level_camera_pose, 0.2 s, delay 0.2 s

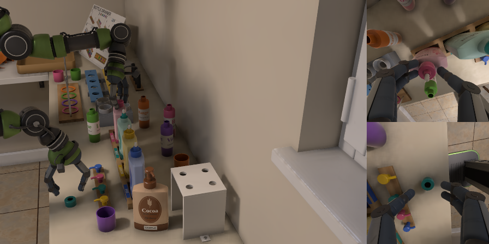R -334 750 1050, -2 100 0, -98 -2 -19, 52, tips 0 -35 145, 12 34 146, -12 34 147. L -230 648 1436, 3 100 3, -23 3 -97, 36, tips 0 27 145, 12 -26 147, -12 -26 146. Base. Camera 812, 0 45 89, 100 0 0
R416687513498600500402498481052t500500500i500500500m500500500 L443662609503600503477503403036t500500500i500500500m500500500 B500500500

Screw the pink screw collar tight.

L443662609499600503551503414036m500499501
